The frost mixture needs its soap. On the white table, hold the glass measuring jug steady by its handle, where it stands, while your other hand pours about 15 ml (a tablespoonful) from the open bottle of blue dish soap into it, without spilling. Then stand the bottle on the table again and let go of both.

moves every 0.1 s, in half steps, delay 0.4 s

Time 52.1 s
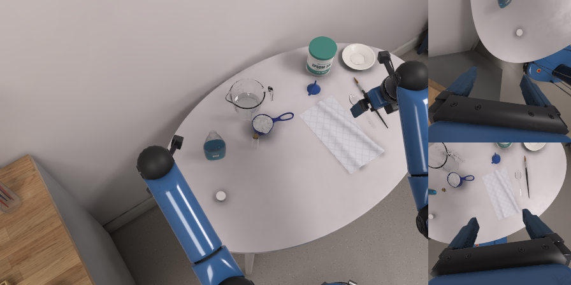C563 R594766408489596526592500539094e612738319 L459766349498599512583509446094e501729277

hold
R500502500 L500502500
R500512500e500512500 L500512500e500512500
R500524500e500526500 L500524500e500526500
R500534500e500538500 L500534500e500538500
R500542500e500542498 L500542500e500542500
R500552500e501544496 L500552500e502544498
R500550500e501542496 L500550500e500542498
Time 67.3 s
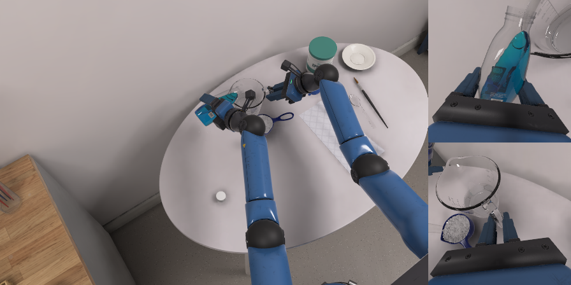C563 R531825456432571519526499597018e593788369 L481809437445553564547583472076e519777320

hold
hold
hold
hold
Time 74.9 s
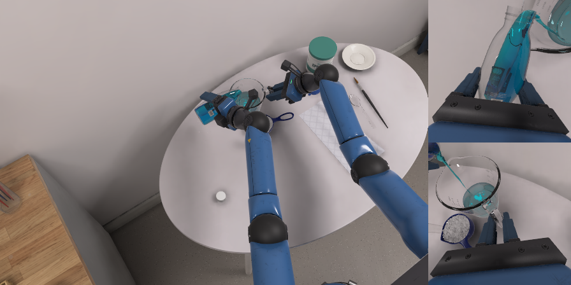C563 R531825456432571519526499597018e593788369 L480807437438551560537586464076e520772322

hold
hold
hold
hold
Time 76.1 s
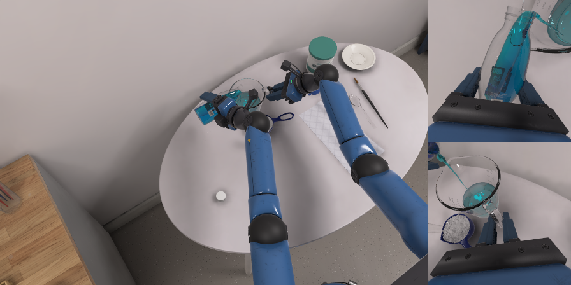C563 R531825456432571519526499597018e593788369 L480807437438551560537586464076e520772322

L500496500
hold
hold
hold
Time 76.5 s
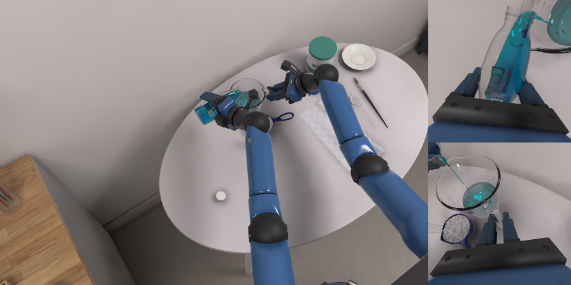C563 R531825456432571519526499597018e593788369 L480807437438551559536586464076e520772322

hold
hold
hold
hold
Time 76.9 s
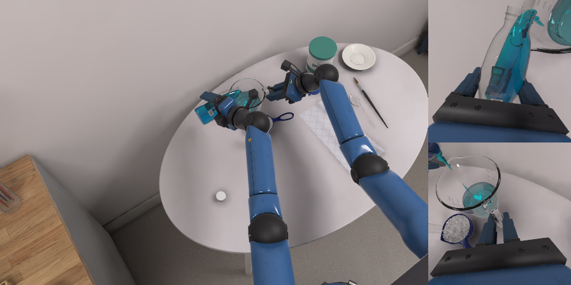C563 R531825456432571519526499597018e593788369 L480807437438551559536586464076e520772322

hold
hold
hold
hold
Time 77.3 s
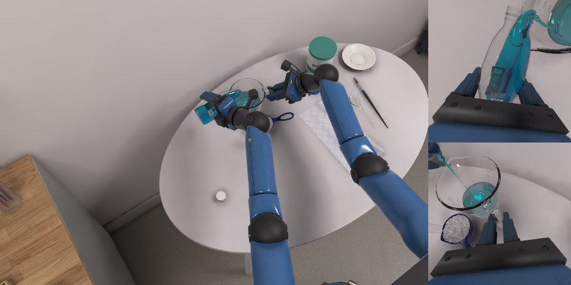C563 R531825456432571519526499597018e593788369 L480807437438551559536586464076e520772322

hold
L502502500504500493500
L504506501509500486500
L504510501511500484500
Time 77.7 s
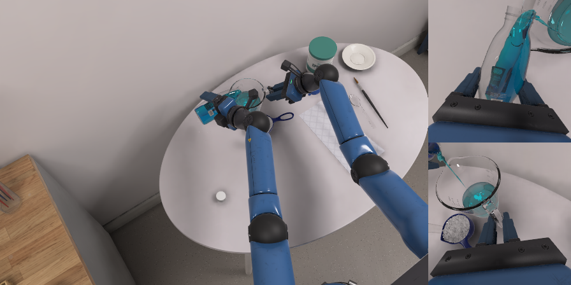C563 R531825456432571519526499597018e593788369 L480807437438551559536586464076e520772322

L502508500511500484500
hold
L500502500503500495500
L503502495506500491500
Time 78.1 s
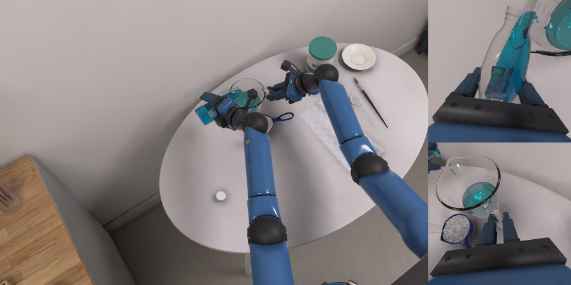C563 R531825456432571519526499597018e593788369 L481808437441553562542585468076e520774321

L502506488509500486500
L502510482515498479500
L502510478520498473500
L503512476521498470500
